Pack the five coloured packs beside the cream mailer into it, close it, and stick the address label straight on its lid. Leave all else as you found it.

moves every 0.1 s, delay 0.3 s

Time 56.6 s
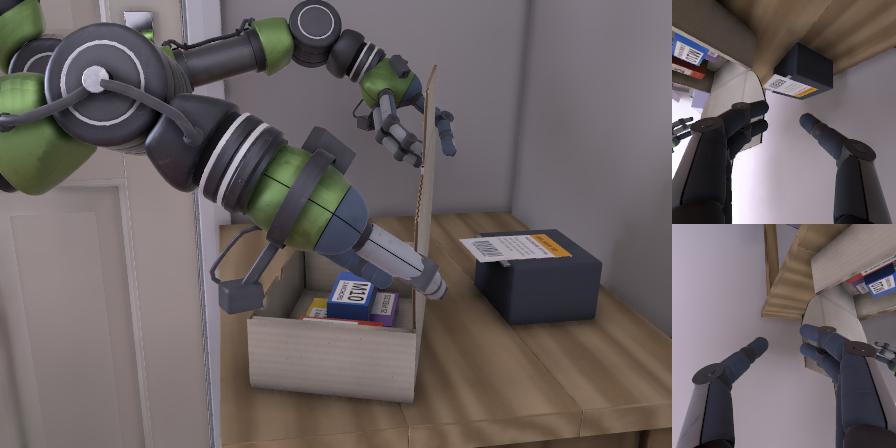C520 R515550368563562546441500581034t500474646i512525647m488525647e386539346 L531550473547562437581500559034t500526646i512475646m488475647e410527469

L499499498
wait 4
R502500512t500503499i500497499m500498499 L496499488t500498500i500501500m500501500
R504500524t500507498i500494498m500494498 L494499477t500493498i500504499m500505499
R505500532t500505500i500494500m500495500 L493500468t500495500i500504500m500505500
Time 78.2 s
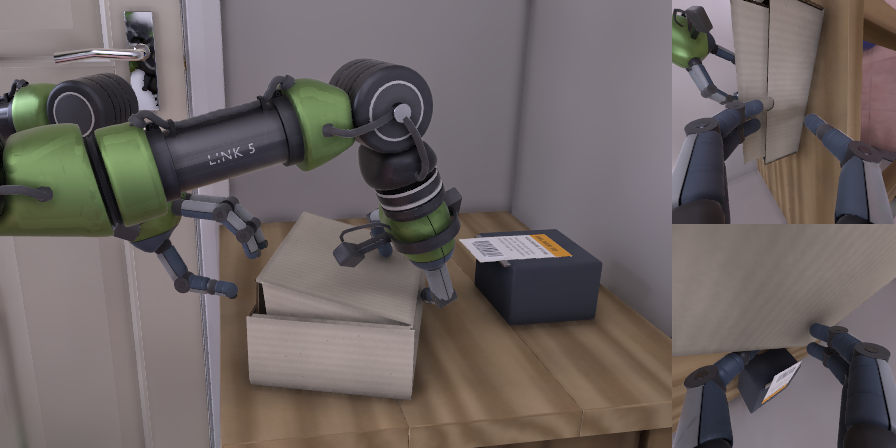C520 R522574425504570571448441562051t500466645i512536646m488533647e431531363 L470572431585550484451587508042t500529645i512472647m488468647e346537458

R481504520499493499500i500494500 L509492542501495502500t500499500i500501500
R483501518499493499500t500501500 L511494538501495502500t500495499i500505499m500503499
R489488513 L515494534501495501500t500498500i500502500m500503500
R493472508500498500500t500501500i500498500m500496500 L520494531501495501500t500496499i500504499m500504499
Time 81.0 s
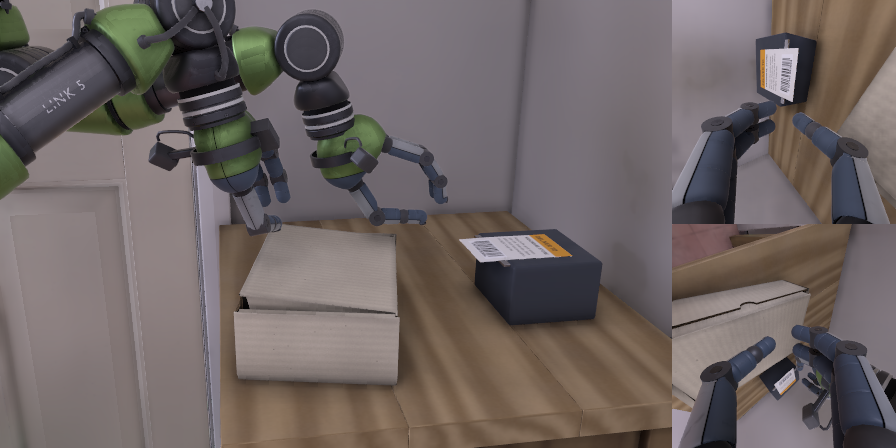C520 R483557430526574562492438578017t500482645i512517646m488517647e406538357 L530563450580559511442581490018t500518645i512483647m488483646e411528451

L511502490
R499499500
hold
hold
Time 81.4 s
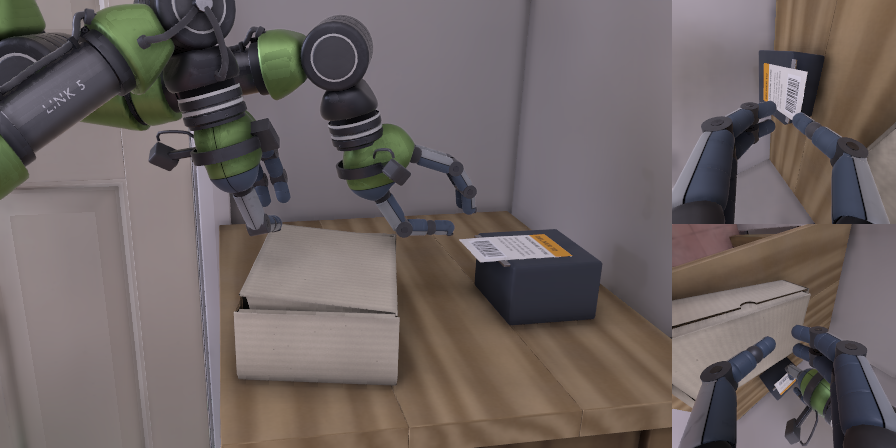C520 R483557430526574562492438578017t500482645i512517646m488517647e406538357 L536564445580559514442581490018t500518645i512483647m488483646e417524448

hold
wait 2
R499508499 L498508500500500502500
R500517497 L498517500500500505500
R500525496 L498523500
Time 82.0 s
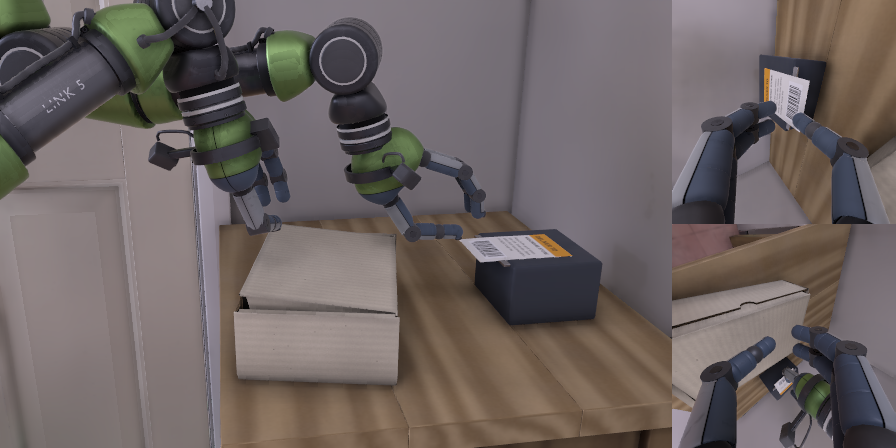C520 R483557430526574562492438578017t500482645i512517646m488517647e406538357 L537564444580559514442581489018t500518645i512483647m488483646e417524448

R500527496 L500524500
R500525496 L504520501
R499521497 L507513501t500497500i500504500m500503500
R499517498 L512506502t500496500i500505500m500504500
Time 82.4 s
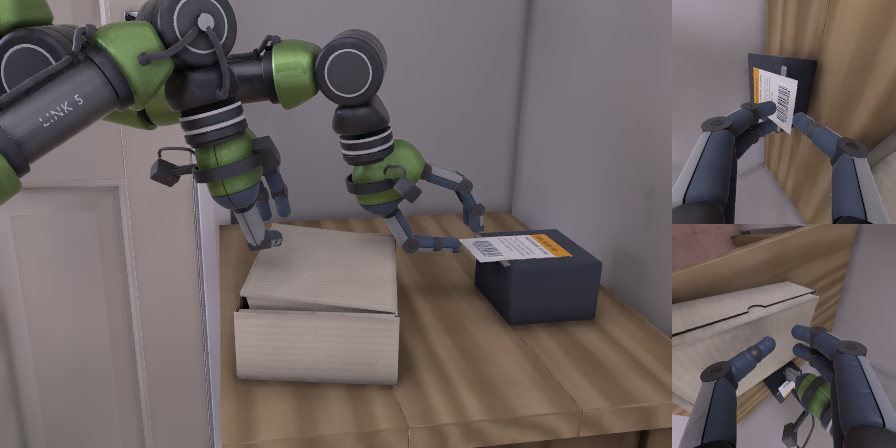C520 R483564429526574562492438578017t500482645i512517646m488517647e404538356 L537571444577562514439578489018t500518645i512483647m488483646e419523448

R499513499t500498501 L513502502i500505500m500504500
Rt500497501 L511499502t500496500i500505500m500504500
R500502499 Lt500496500i500505500m500504500
R505490496t500495502 Lt500496500i500502500m500504500
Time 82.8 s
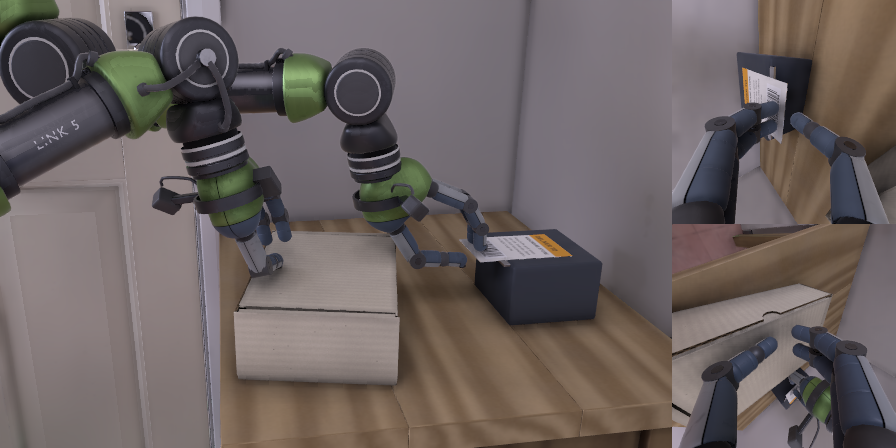C520 R483570429526574562492438578015t500484644i512517646m488517647e403539354 L541574445577562514439578489011t500515645i512487647m488487646e423520448

R512479490 Lt500496500i500499500m500505500
R528478480t500495502 Lt500495500m500505500
R542483470t500499500 L500498500t500498499i500503499m500501499
R552491462t500501499 L499493500t500495497i500506498m500504497
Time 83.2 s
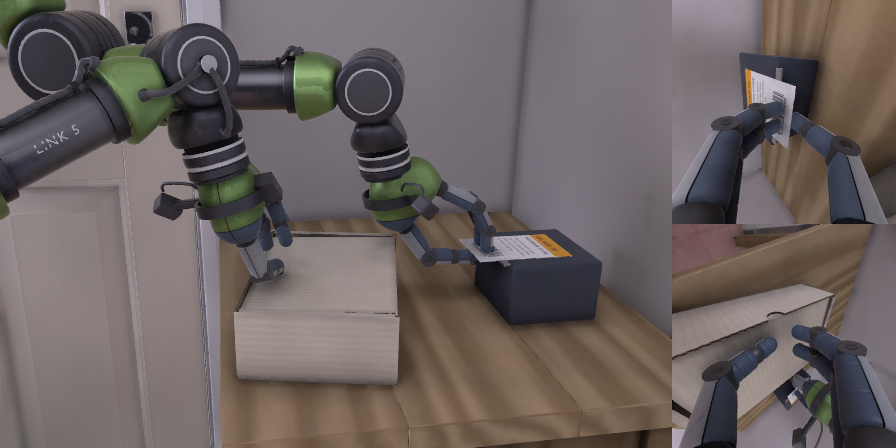C520 R485568427526574562492438578018t500481646i512517646m488517647e403539355 L542574445577562514439578489005t500512645i512490647m488490647e424519448

R556495459t500502499 L498485500m500505497
R550496463 L494475499t500494498i500506498m500506498
R540497469 L489467498
R525497480 L483454497t500494498i500505498m500505499
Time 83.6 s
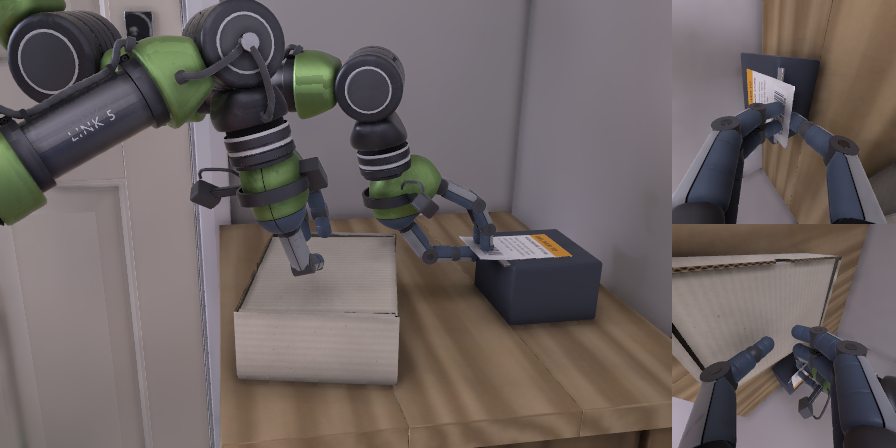C520 R500564418526574562492438578018t500481645i512517646m488517647e411537357 L542572445577562514439578489000t500509644i512492646m488492646e424519448

R513498489 L478445496i500505498m500505498
L464453492500503497500t500494497i500506498m500506498
L449468487500506494500t500493497m500507497
L436484483500509491500t500492496i500507497
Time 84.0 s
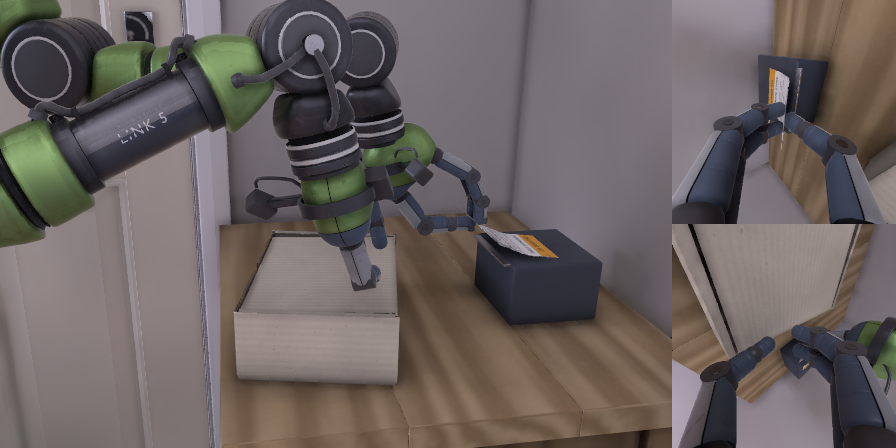C520 R510563410526574562492438578018t500482645i512517646m488517647e418536357 L538560444577562514439578489000t500507644i512494646m488494646e420522448

L429492480500511489500t500491496i500508497m500508497
L426496479501512488500
L427499479501511488500
L436503479501510489500
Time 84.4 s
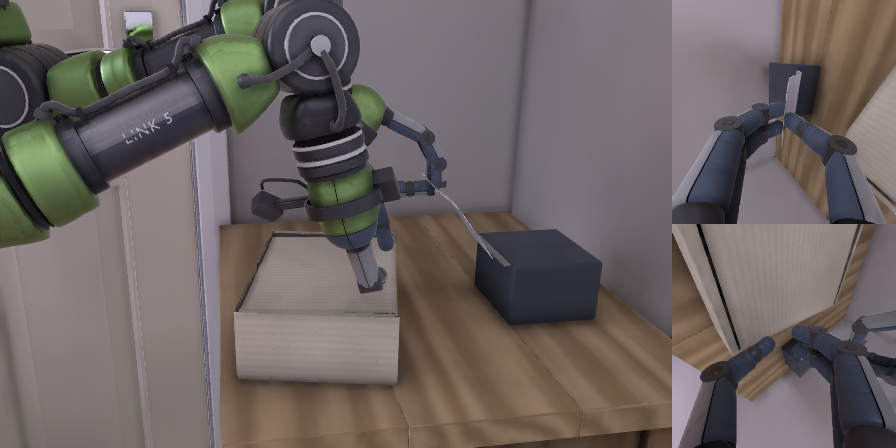C520 R511564410526574562492438578018t500482645i512517646m488517647e418536357 L521552438582556508444583494000t500507644i512494646m488494646e403531448

L446508482500508491500
L460516487
L471523493
L478526498500501500500
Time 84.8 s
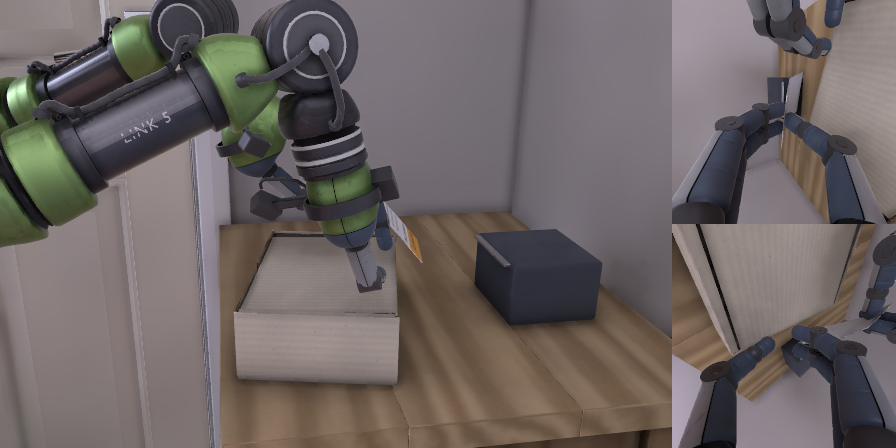C520 R511563410526574562492438578018t500482645i512517646m488517647e418536357 L501552431589546499454589501000t500507644i512494646m488494646e380538451

L480525500500501501500
L481523501500501503500
L482521501500500504500
L484520501500500504500
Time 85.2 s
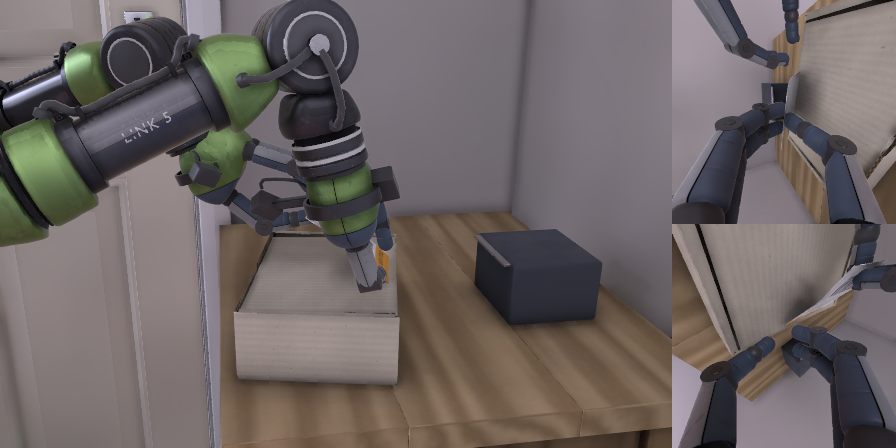C520 R511564410526574562492438578018t500482645i512517646m488517647e418536357 L493560429590544496456590502000t500507644i512494646m488494646e369539453

L486518501501500504500
L490513501
L494507501500500502500
hold
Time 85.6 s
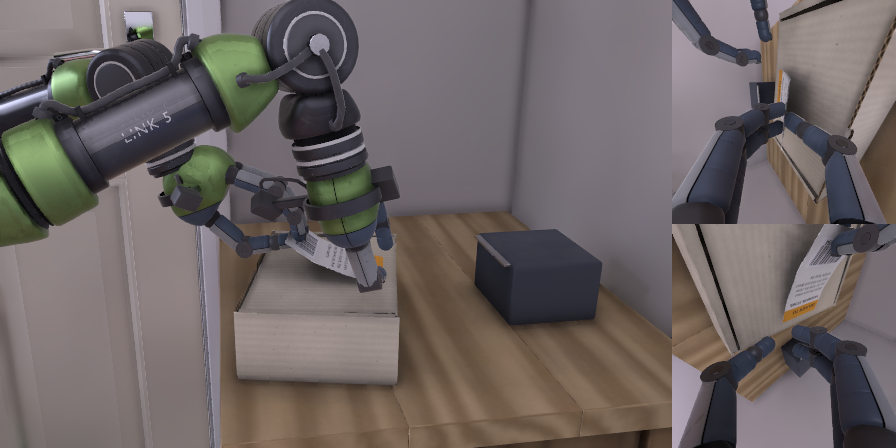C520 R511563410526574562492438578018t500482645i512517646m488517647e418536357 L487566429588548496452588502000t500507644i512494646m488494646e365539454

hold
L499500500
hold
R498499502 L499499500
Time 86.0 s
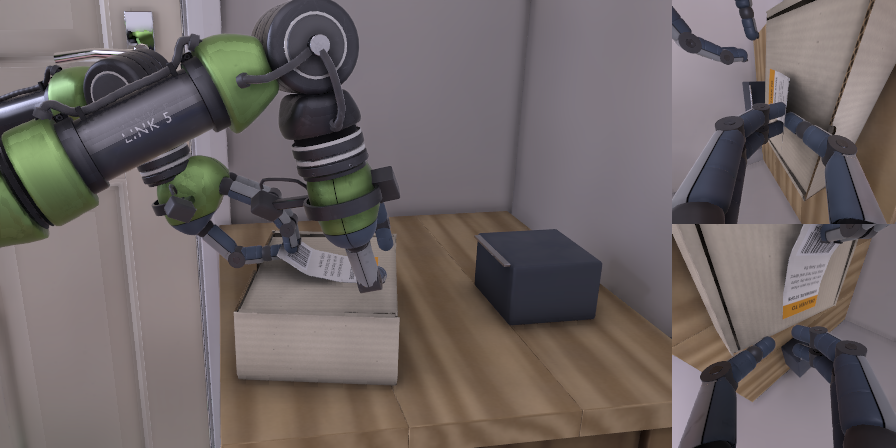C520 R511564410526574562492438578018t500482645i512517646m488517647e418536357 L486568430587550496450587502000t500507644i512494646m488494646e364539455

R497500512
R495502524
R493504538
R490506548
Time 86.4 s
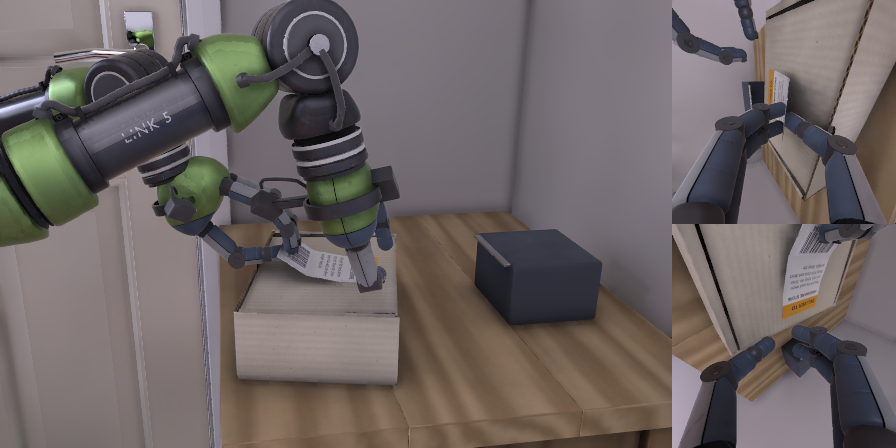C520 R511564410526574562492438578018t500482645i512517646m488517647e418536357 L486568430587550496450587502000t500507644i512494646m488494646e365539454

R490508547
R492509539
R494510525
R496511512
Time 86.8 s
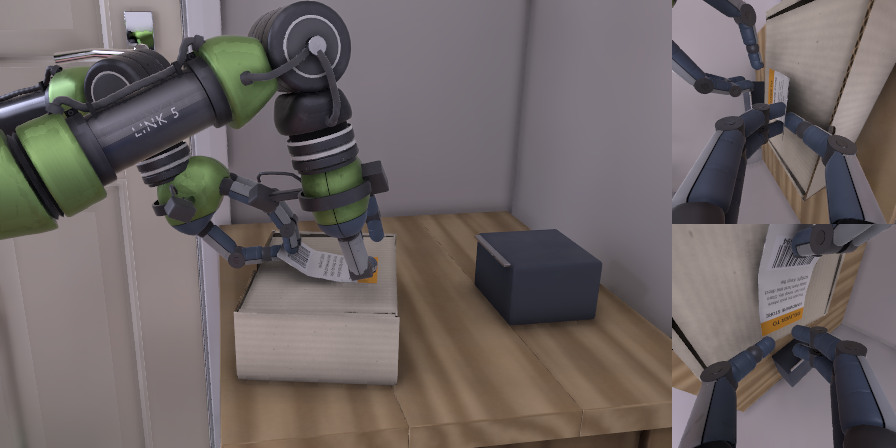C520 R508565423526574562492438578018t500482645i512517646m488517647e419535361 L486568430587550496450587502000t500507644i512494646m488494646e365539454

R498511503
R499510499 Lt500494497i500506497m500506497
R499509498 L499498500t500498499i500502499m500502499
R498509498 L499498500t500501500i500499500m500499500
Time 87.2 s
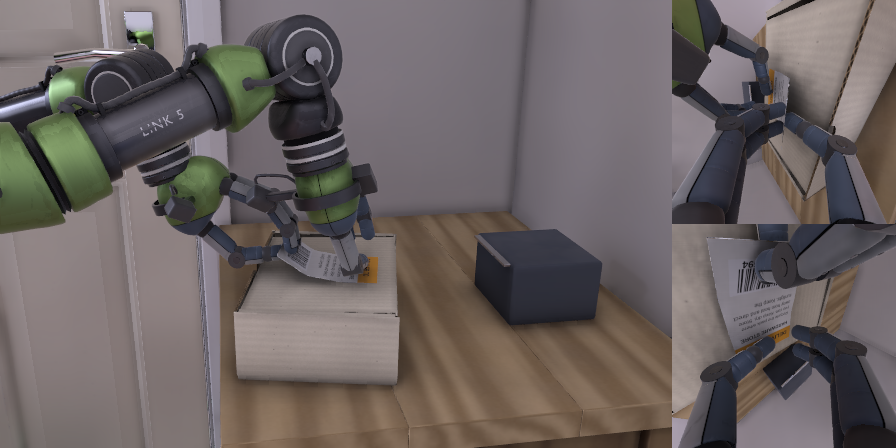C520 R507569429526574562492438578016t500484645i512517646m488517647e419535363 L486568430587550496450587502000t500507644i512495646m488494646e365539454

Rt500495502 L498497500t500502500i500498500m500498500
Rt500492503 L498497500t500503500i500496500m500496500
Rt500490504 L497497500t500504500i500495500m500495500
R498505501t500488504 L497498500t500504500
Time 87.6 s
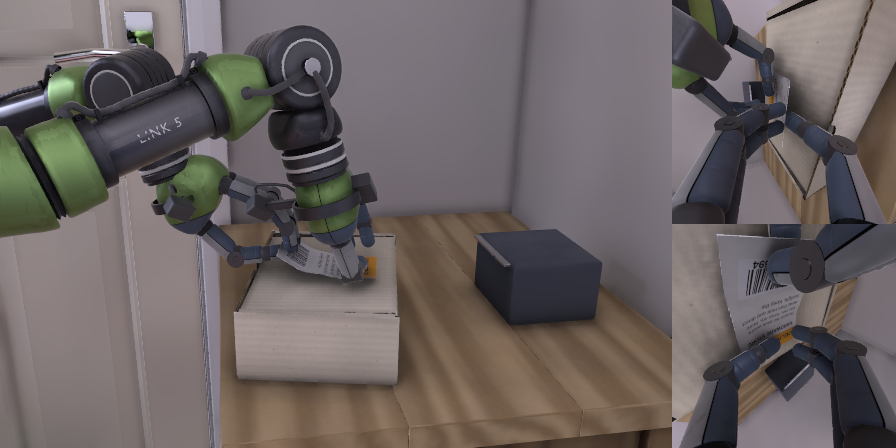C520 R507570429527574562491438578011t500489643i512517646m488517647e419535363 L486568430587550496450587502000t500509644i512493646m488493646e365539454

R498504501500500501500t500487505 L496498500
R498504502t500485505 L495498500t500501499
Rt500484505
Rt500483505 L494499501t500498498
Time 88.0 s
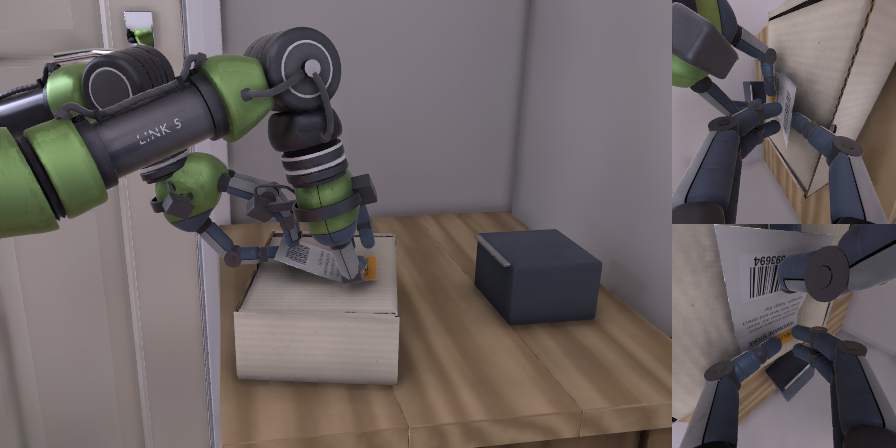C520 R507570429527574562492438578011t500489643i512517646m488517647e419535363 L486567430587550496450587502009t500515645i512489646m488489646e364539455

R499505502t500482505 L494499501
Rt500481506 L494499501t500497498
R499505501t500480506 L494498501t500496498
R499505501t500480506 L493498501
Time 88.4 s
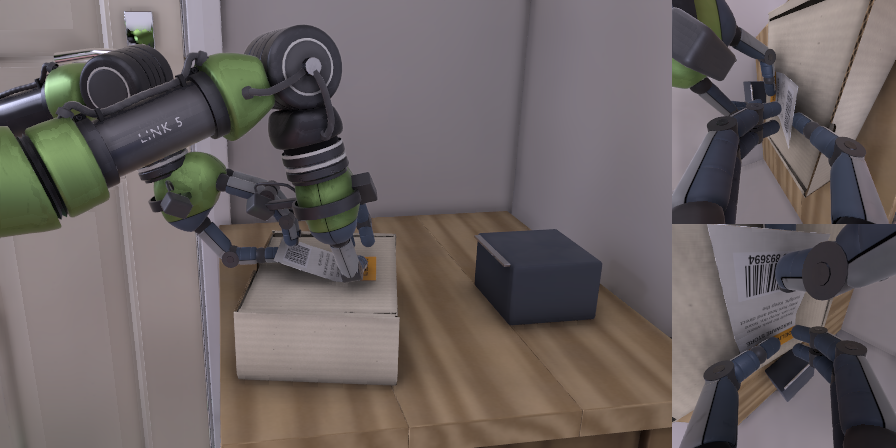C520 R507570429526574562492438578012t500487643i512517646m488517647e419535363 L485567430587549496451587502010t500516645i512489646m488488646e364539455

Rt500479505 Lt500496498
R499506501t500479505 L493498501t500496498
Rt500478505 L493498501t500495498
Rt500478505
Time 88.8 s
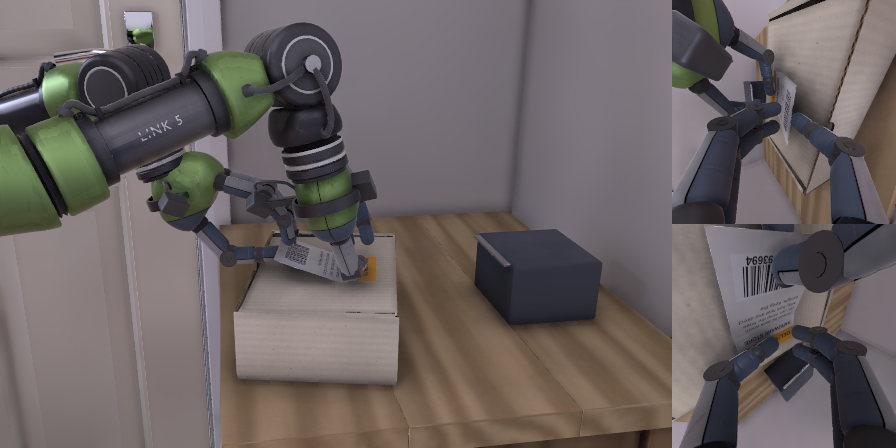C520 R507569429526574562492438578014t500486645i512517646m488517647e419535363 L485567430587549496451587502009t500515645i512488646m488488646e363539455

R499506501t500477505 L493498500
hold
Rt500477504 L494498500
Rt500477504 Lt500500501i500498500m500498500
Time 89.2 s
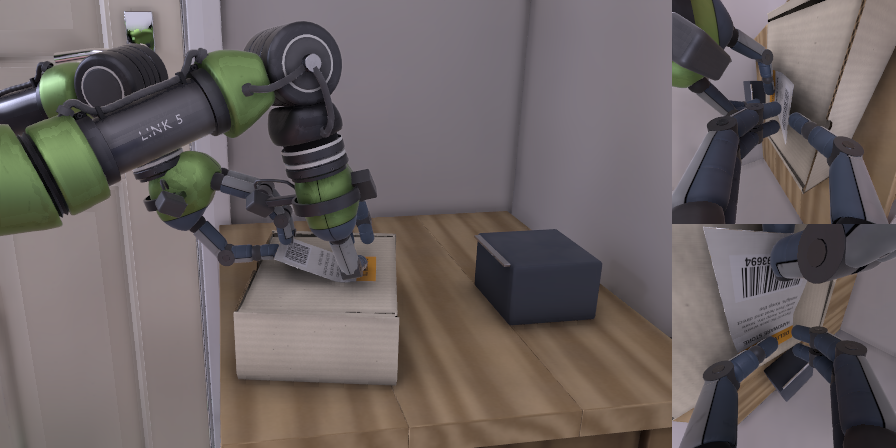C520 R507569430526574562492438578015t500484645i512517646m488517647e419535363 L484567430587549496451587502007t500513644i512488646m488488646e363539455

Rt500477504 Lt500503502
Lt500504502m500498501
Li500498500
Lt500502501i500499501
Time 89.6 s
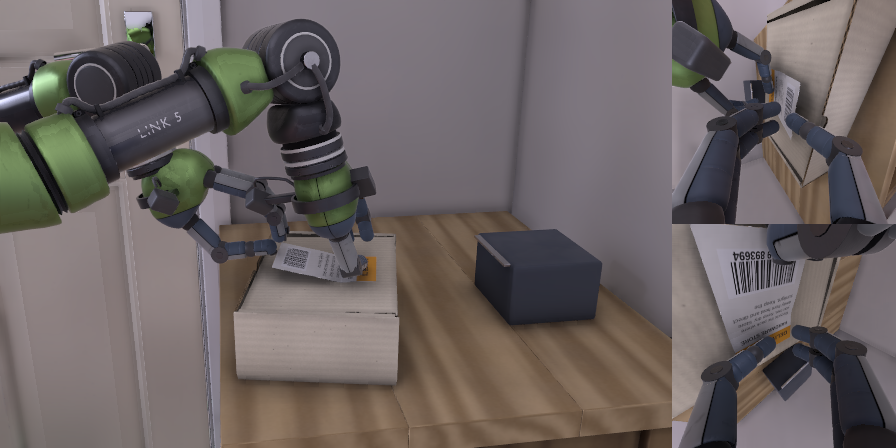C520 R507569430527574562492438578017t500482646i512517646m488517647e419534364 L482566430587550496451587502007t500512644i512487646m488487646e361539455

hold
Lt500501500
L501501500
hold
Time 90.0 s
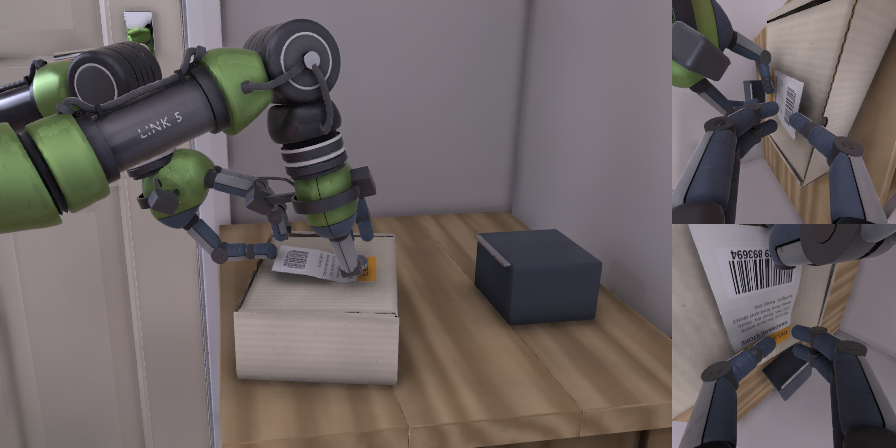C520 R507569430527574562492438578017t500482646i512517646m488517647e419534363 L482566430587550496450587502012t500515645i512486647m488486647e362539455

hold
L501500500
hold
hold
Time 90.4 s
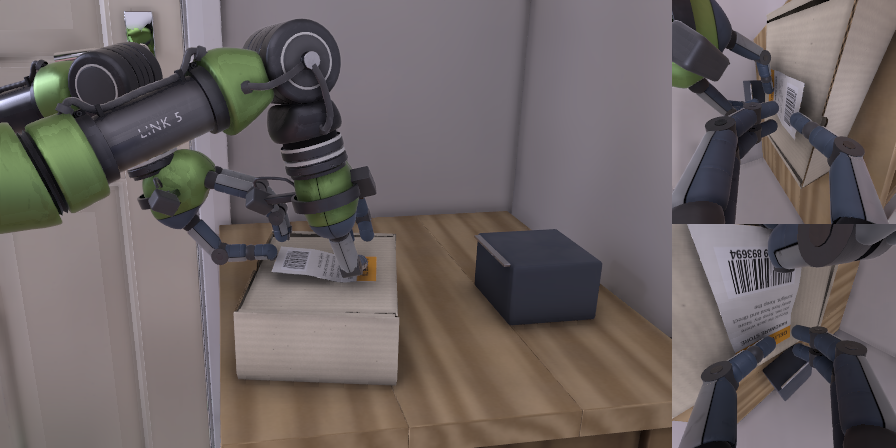C520 R507569430527574562492438578017t500482646i512517646m488517647e420534363 L482567430587550496450587502012t500515645i512486647m488486647e362539455

R500504499 L489499501
R499499499 L479496503t500504501i500496500m500496500
R496497495 L472486510t500513501i500487500m500487500
R493497489 L471474518t500520500i500480500m500479500
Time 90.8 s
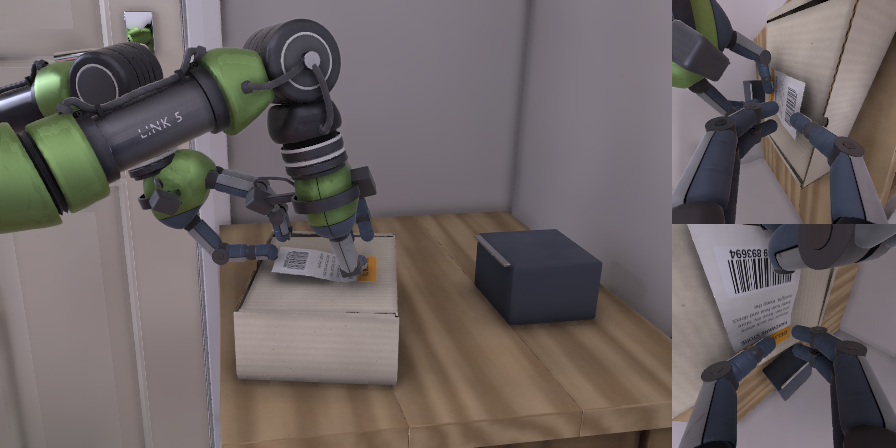C520 R507568430526574562492438578018t500482646i512517646m488517647e420534364 L481566430587550496450587502012t500515645i512486647m488486647e361539455

R491501486 L472460527t500519500i500481500m500480500
R490505485t500486501 L472451534t500512499
R492510489t500489501 L473445537
R495514492t500490501 L474444538
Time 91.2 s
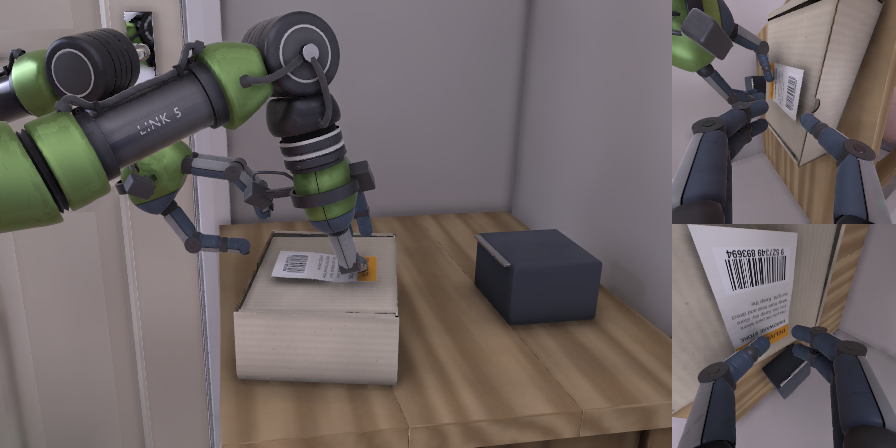C520 R506567428526574562492438578025t500474648i512517646m488517647e418535363 L473560435587550496450587502048t500534646i512468647m488468647e353538458

R497515494t500491501 L477449535
R497514495t500490502 L481458529
R497507498t500488503 L487473519
R497500501
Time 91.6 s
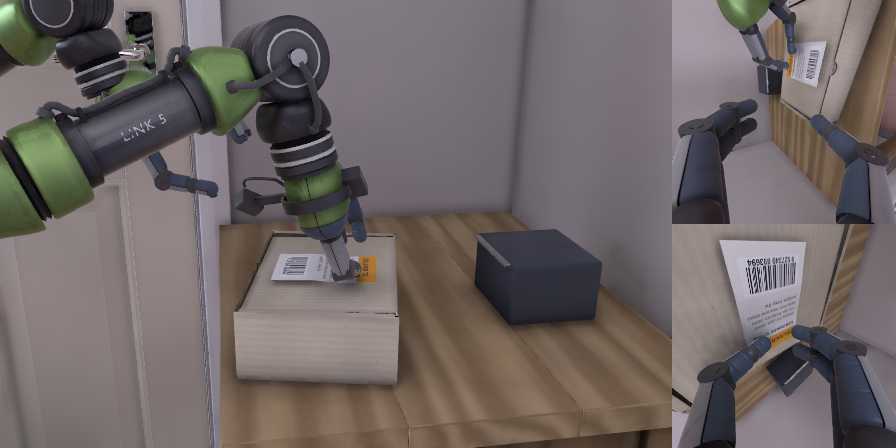C520 R505568426527574562491438578020t500480646i512517646m488517647e416536361 L465543446587550496450587502059t500539645i512463647m488462647e348538456

R497496511
R498496520
R499499526t500489502
R500504526t500493502
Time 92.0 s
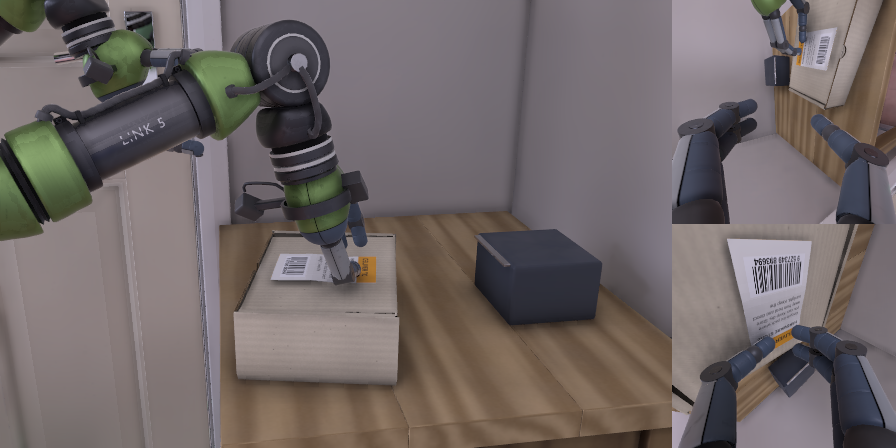C520 R505568426527574562492438578020t500479646i512517646m488517647e417536361 L462536451587550496450587502059t500539645i512463647m488462647e348538455

R500509518t500496501
R500513510t500498501
R499514503t500498501
R499513501t500496502
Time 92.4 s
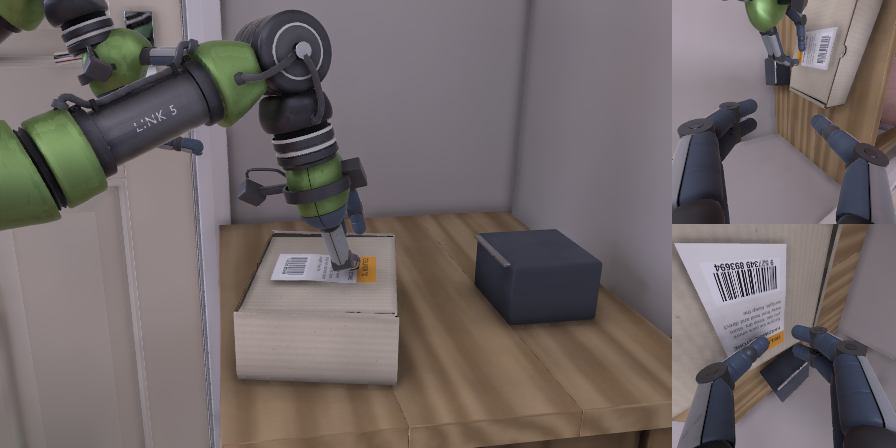C520 R504567433526574562492438578024t500476647i512517646m488517647e419534365 L462536451587550496450587502059t500539645i512463647m488462647e348538455

R499506501
R497499503t500492503
R490495504
R481494505t500491502
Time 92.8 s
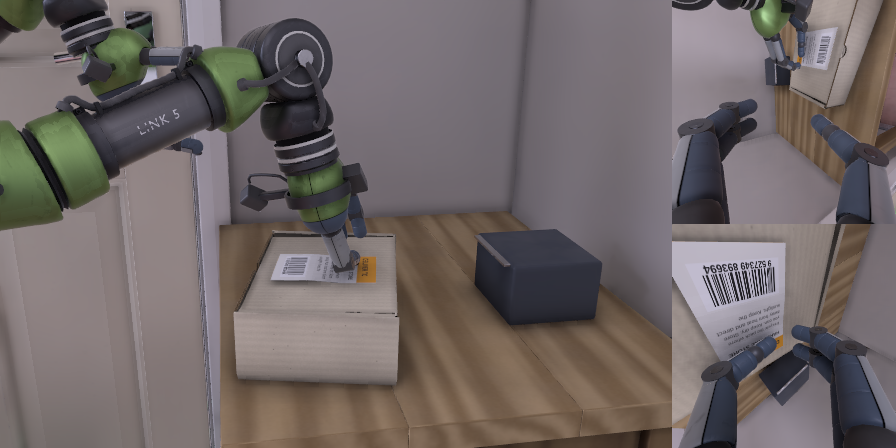C520 R505569433527574562492438578016t500484645i512517646m488517647e419534365 L462536450587550496450587502059t500539645i512463647m488462647e348538455

R470496503
R464499502
R468502501t500498500
R476505500t500500501
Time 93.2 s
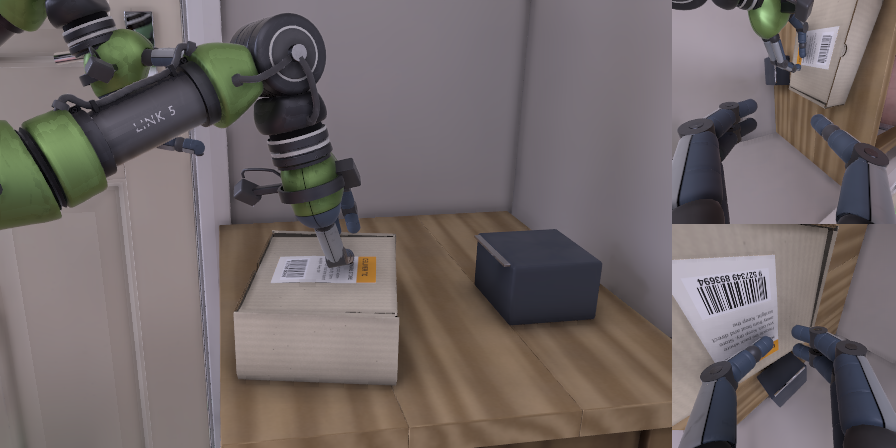C520 R500568435526574562492438578022t500477647i512517646m488517647e417535364 L462536451587550496450587502059t500539645i512463647m488462647e348538455

R486508500t500501500
R493511499t500501500
R496512499
R497511499t500498500
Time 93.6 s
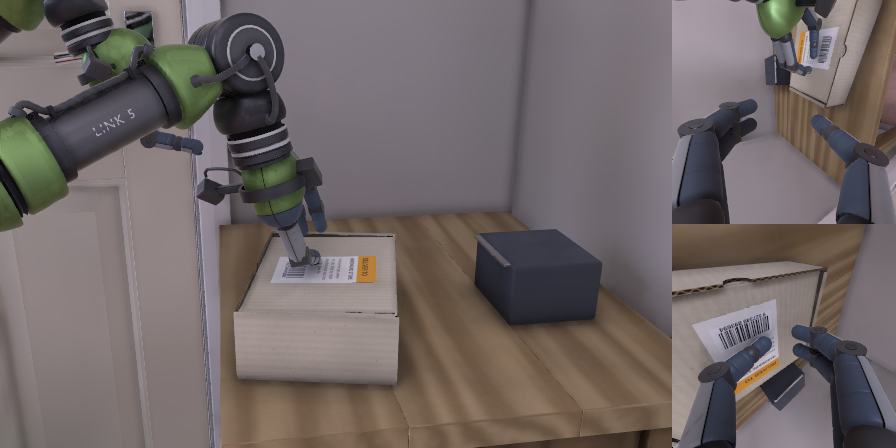C520 R492569435527574562492438578019t500480646i512517646m488517647e411537361 L462536451587550496450587502059t500539645i512463647m488462647e348538455

R497504501t500496501
R497497500t500493502
R497493492t500492503
R497492481t500492503
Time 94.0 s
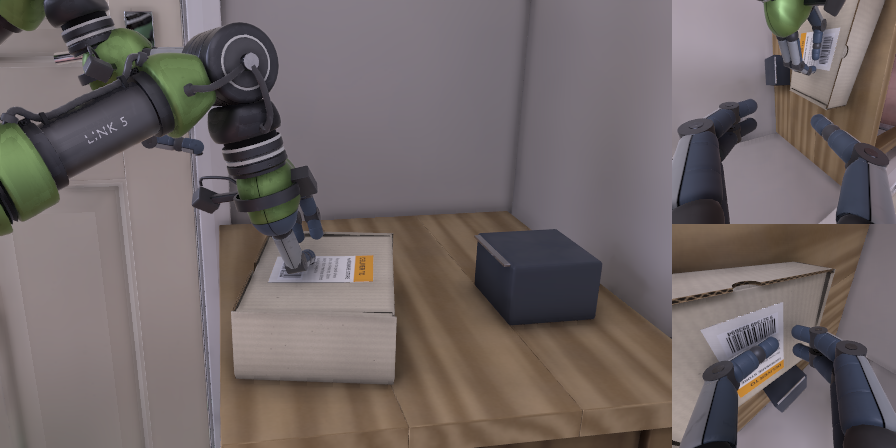C520 R492570435527574562492438578013t500486644i512517646m488517647e410537361 L462536451587550496450587502059t500539645i512463647m488462647e348538455

R497496474t500493502
R497500474
R498506481
R499509489t500498501
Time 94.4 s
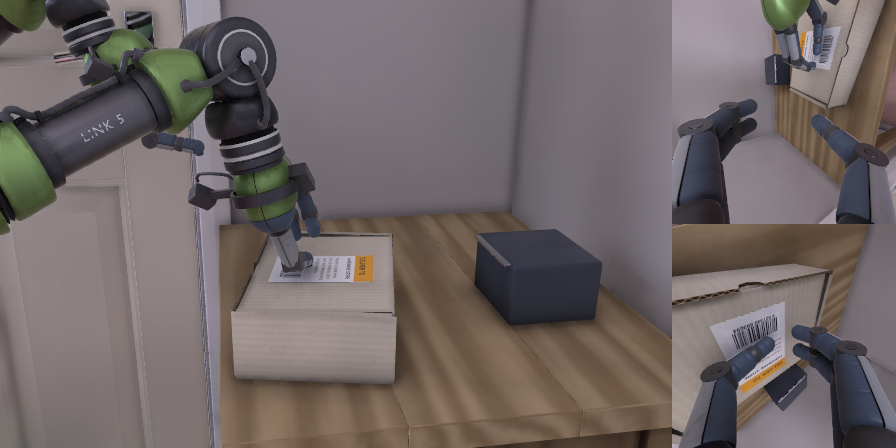C520 R491568431526574562492438578020t500479646i512517646m488517647e409538359 L462536451587550496450587502059t500539645i512463647m488462647e348538455

R499511495t500498501
R499511497
R499509498t500493502
Rt500491503
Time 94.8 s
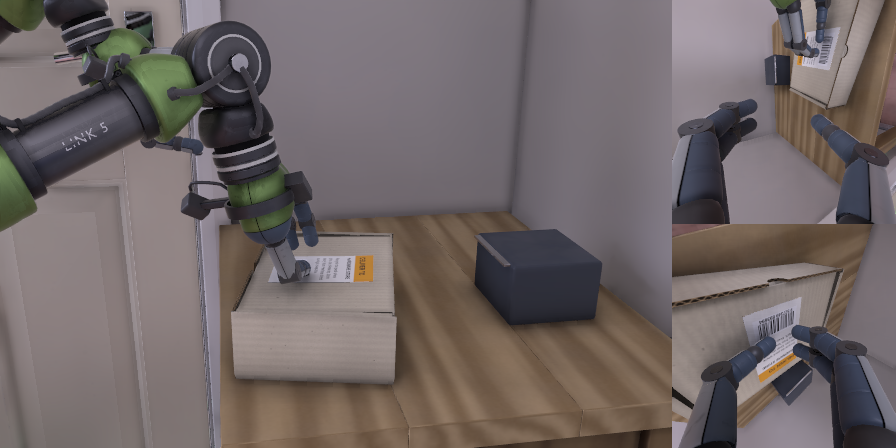C520 R491570426526574562492438578014t500485644i512517646m488517647e407538356 L462536451587550496450587502059t500539645i512463647m488462647e348538455

Rt500488504
Rt500487504
Rt500485504
Rt500484504
R499504500t500483505
R498494500t500482505
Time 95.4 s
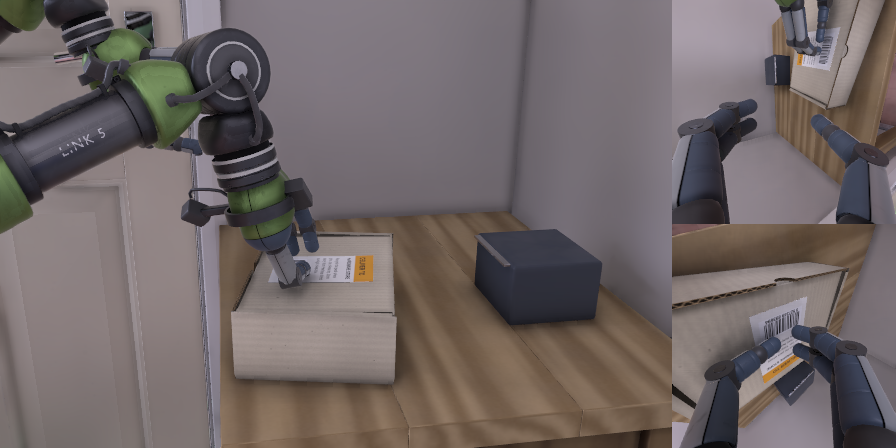C520 R491570426526574562492438578012t500488643i512517646m488517647e407538356 L462536451587550496450587502059t500539645i512463647m488462647e348538455

R497481499t500477504i500504500m500504500
R490469490500500499500t500467502i500512500m500512500
R482461480t500461498i500520500m500520500
R474457471501500497500t500478497i500517500m500517500
R470456467501499497500t500501499
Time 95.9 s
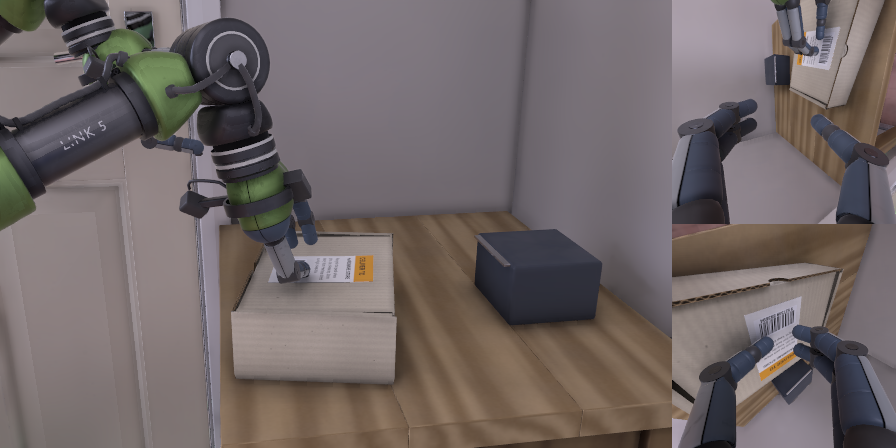C520 R490566425526574562492438578036t500468647i512521646m488521647e407538356 L462537451587550496450587502059t500539645i512463647m488462647e348538455

R469457466501499497500t500513500
R470459467501499497500
R474465471501500497500t500507500
R479472476501500498500
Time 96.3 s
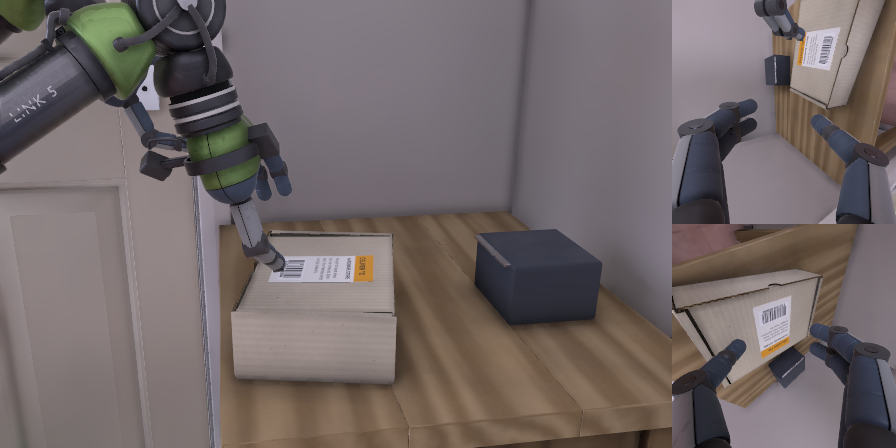C520 R482553415528573563490437577066t500454645i512537646m488537647e400539351 L462536451587550496450587502059t500539645i512463647m488462647e348538455

R486482484
hold
hold
hold
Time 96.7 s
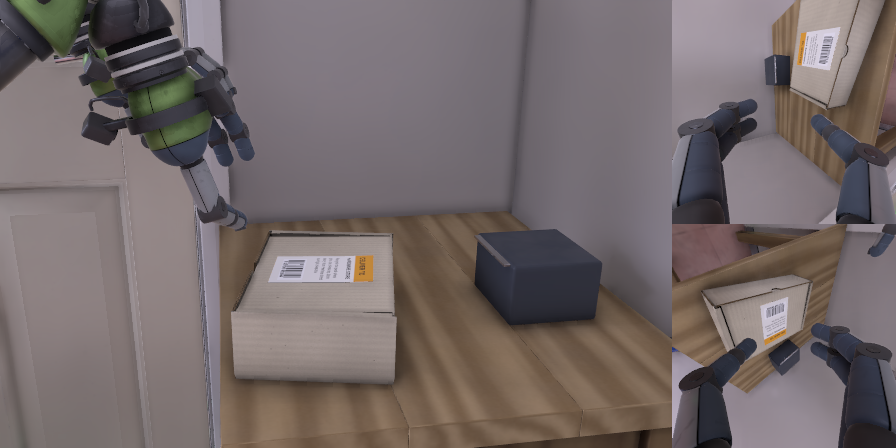C520 R476543407530571563488437577059t500461645i512538646m488537647e395539348 L462536451587550496450587502059t500539645i512463647m488462647e348538455

hold
hold
hold
hold
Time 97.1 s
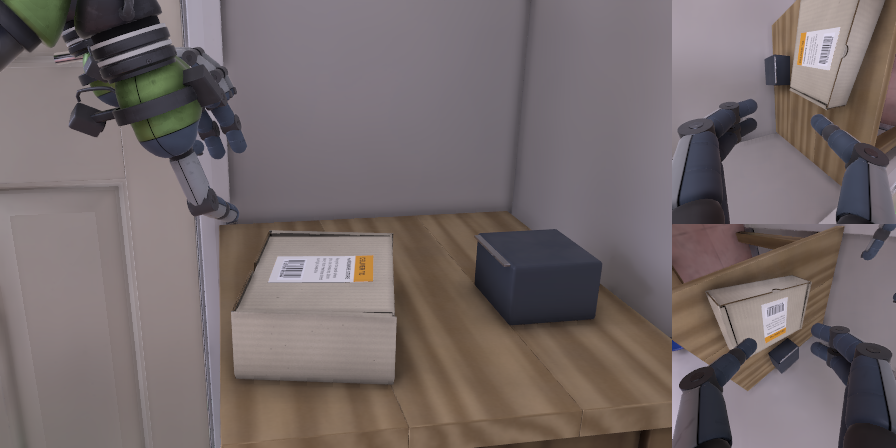C520 R475542406530571564488437577059t500461645i512538646m488537647e395539348 L462536451587550496450587502059t500539645i512463647m488462647e348538455

hold
hold
hold
hold
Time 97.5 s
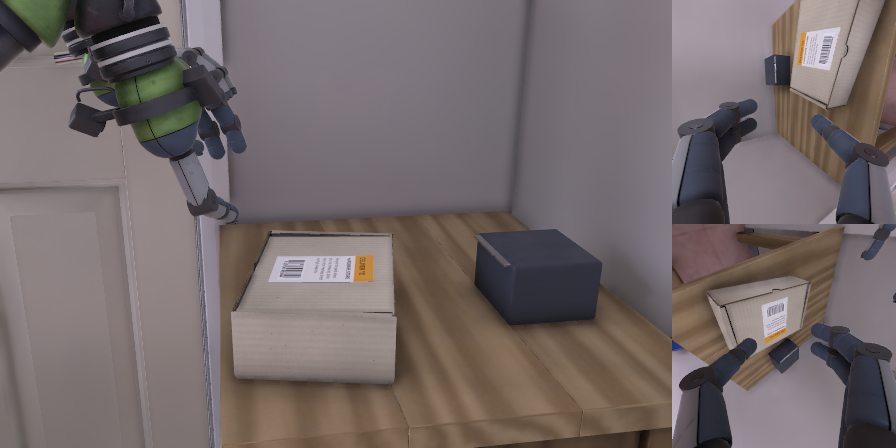C520 R475542406530571564488437577059t500461645i512538646m488537647e395539348 L462536451587550496450587502059t500539645i512463647m488462647e348538455

hold
